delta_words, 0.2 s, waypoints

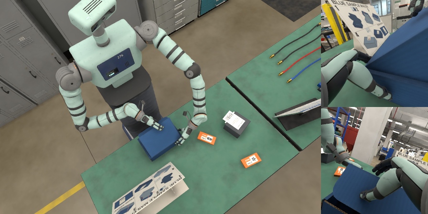R -130 1160 445, 64 77 -5, 50 -45 -74, 56, tips 14 4 104, 18 73 105, 3 73 105. L -24 1263 399, -63 78 2, 20 14 97, 81, tips 12 9 103, 18 -88 105, 3 -87 105. Base. Camera 1320, -10 90 44, 99 11 0

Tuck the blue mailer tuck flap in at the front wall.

R right 6 down 14 near 8 tipaway 3 tipleft 2 close 4t498503500i500500500m500500500 L down 1 tipaway 0t500500500i500501500m500500500 B500500500
